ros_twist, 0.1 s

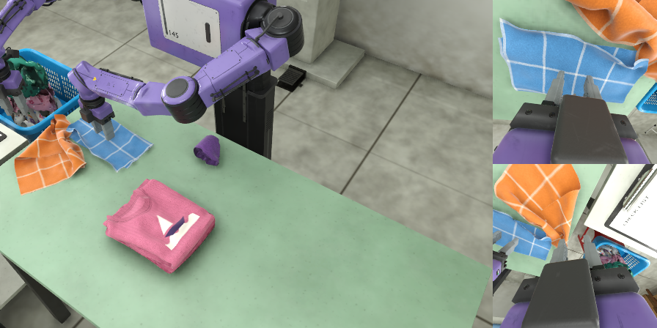R 480 -384 942, 0 0 -100, 58 -82 0, 34. L 345 -205 835, 0 0 -100, -8 -100 0, 40. Base. Camera 924 706 1835, -54 -36 -76, -55 84 0

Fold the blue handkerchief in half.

right_twist: {linear: {x: 0.000, y: 0.000, z: 0.000}, angular: {x: 0.00, y: 0.00, z: 0.00}}
right_gripper: {position: 0.034}
left_twist: {linear: {x: -0.002, y: -0.003, z: -0.038}, angular: {x: 0.00, y: 0.00, z: 0.00}}
left_gripper: {position: 0.040}
cmd_vel: {linear: {x: 0.000, y: 0.000}, angular: {z: 0.00}}
